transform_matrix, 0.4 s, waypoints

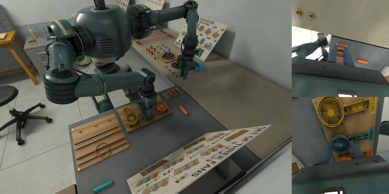R 382 -40 49, 0 1 -100, -96 27 0, 59. L 361 284 92, 0 -1 -100, 97 -25 0, 19. Base. Camera 730 -356 592, -54 48 -69, 67 74 -2
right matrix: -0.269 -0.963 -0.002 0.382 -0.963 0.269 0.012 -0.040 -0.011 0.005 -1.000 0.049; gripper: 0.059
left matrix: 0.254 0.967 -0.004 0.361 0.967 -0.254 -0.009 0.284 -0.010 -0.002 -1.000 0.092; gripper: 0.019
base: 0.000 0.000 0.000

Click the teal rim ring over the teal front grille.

right matrix: -0.269 -0.963 -0.001 0.382 -0.963 0.269 0.011 -0.040 -0.010 0.004 -1.000 0.038; gripper: 0.049
left matrix: 0.254 0.967 -0.004 0.361 0.967 -0.254 -0.009 0.284 -0.010 -0.002 -1.000 0.091
